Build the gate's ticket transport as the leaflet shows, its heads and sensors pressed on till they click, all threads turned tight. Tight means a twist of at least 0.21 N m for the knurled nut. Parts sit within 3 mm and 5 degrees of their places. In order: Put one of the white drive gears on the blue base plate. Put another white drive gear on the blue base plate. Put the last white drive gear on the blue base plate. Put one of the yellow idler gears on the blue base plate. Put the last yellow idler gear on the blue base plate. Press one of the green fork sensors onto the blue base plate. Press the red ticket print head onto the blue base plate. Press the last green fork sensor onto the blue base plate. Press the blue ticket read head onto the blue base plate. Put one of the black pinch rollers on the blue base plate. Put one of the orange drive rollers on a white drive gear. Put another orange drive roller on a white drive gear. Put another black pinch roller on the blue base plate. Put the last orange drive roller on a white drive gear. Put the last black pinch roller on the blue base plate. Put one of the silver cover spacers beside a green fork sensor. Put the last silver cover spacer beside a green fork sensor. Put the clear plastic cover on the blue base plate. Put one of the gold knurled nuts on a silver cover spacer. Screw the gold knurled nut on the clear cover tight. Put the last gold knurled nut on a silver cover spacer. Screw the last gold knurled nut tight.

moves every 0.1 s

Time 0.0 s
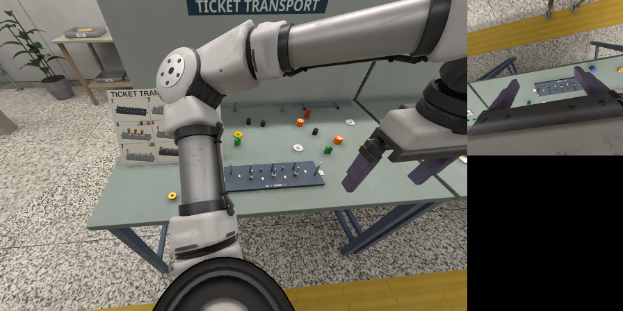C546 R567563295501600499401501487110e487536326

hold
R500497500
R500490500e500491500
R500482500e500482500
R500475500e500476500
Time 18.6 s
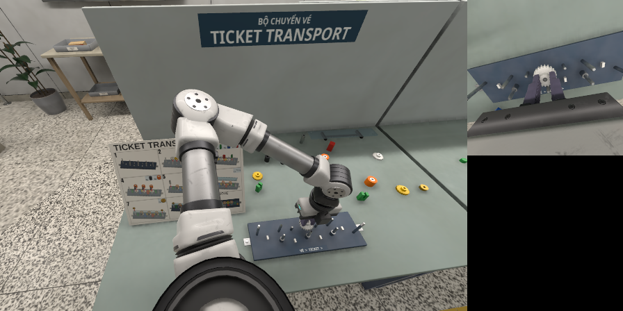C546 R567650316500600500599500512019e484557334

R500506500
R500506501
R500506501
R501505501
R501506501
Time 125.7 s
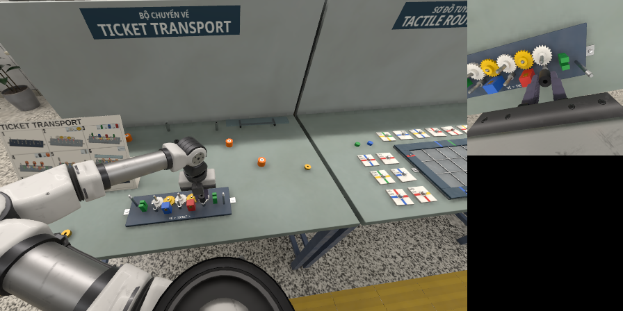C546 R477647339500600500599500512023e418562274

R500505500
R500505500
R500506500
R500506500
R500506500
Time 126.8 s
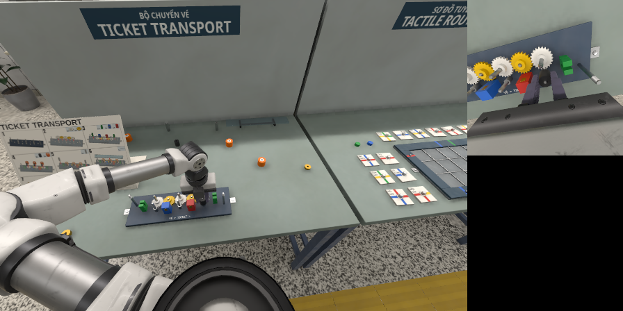C546 R477652339500600500599500512023e418565275

hold
R500501500500500500510
R500500500500500500508
hold
hold
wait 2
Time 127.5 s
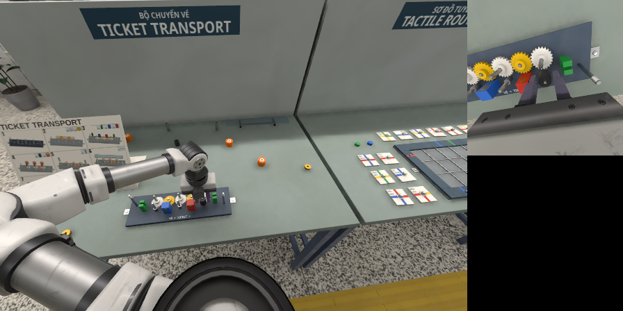C546 R477652339500600500599500512031e418565275

hold
hold
R500494500
R501488501
R505481505
R513477511
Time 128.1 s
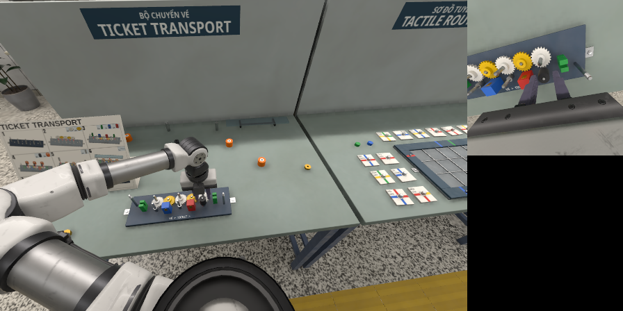C546 R478646340500600500599500512031e418562275

R525479523
R536485533500500500519
R544492540
R546496542
R547498542
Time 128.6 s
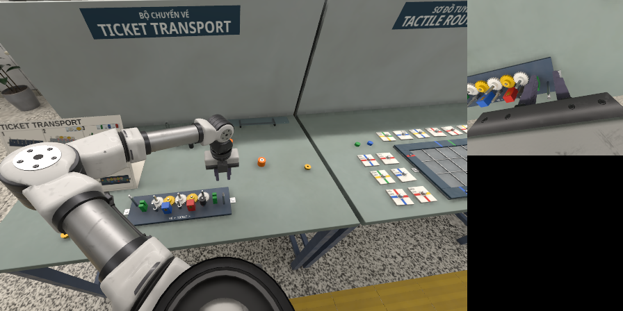C546 R498641358500600500599500512035e429561297

R547499542
R547500543
R546500543
R547501543
R546502542
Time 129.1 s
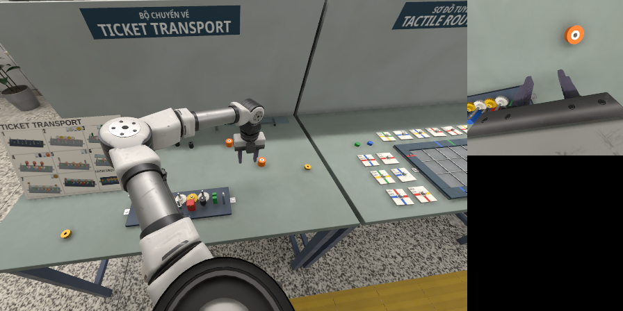C546 R523641379500600499599500512050e451565320

R543506539
R537510535
R528516526
R518519518
R508517510
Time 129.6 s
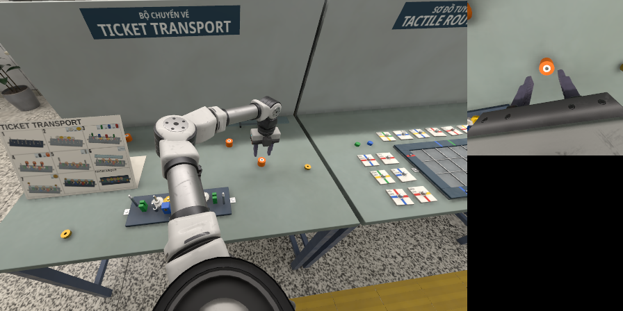C546 R538648393500600499599501512050e471571332

R503512504501500499500
hold
hold
hold
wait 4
R500506500
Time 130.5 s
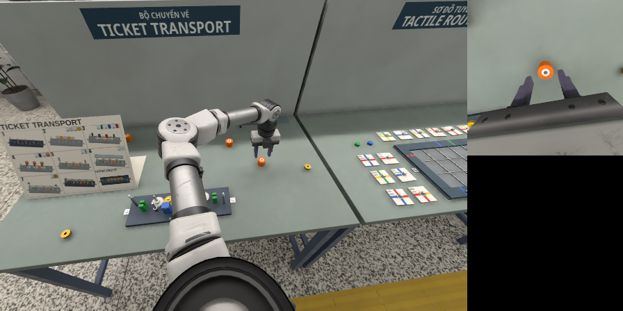C546 R538650393500600500599500512050e472573332

R501512500
R502519499
R501522499
R500520500
R500513501
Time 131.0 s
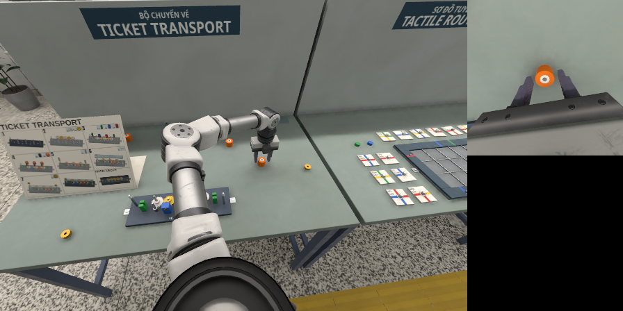C546 R539659393500600500599500512050e473578333

R500506500
hold
hold
R500500500500500500460
R500500500500500500460
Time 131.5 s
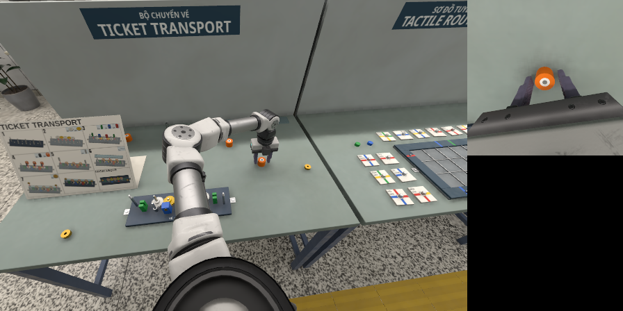C546 R539660393500600500599500512048e473578333

R500500500500500500460
R500500500500500500460
hold
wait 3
R500494500
R499487499
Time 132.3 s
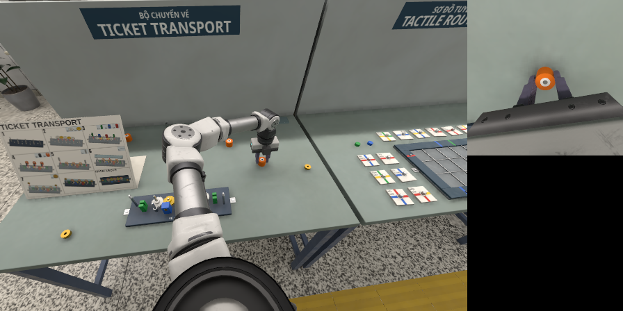C546 R539659393500600500599500512034e473578333

R495475497
R490467493
R480463484
R468466475
R458476468e454483474
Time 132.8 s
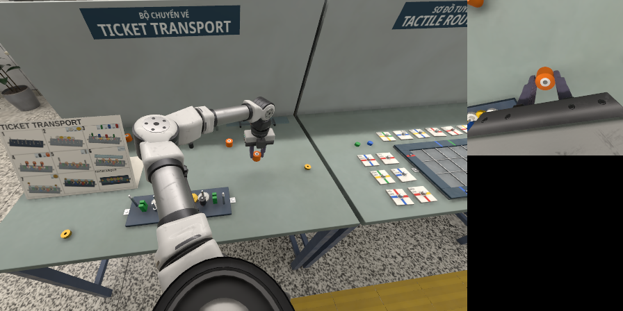C546 R529643386500600501599499512034e462568328

R454486465e452488469
R451494463e453490465
R450498462499500501500e455492462
R450499462
R451500462
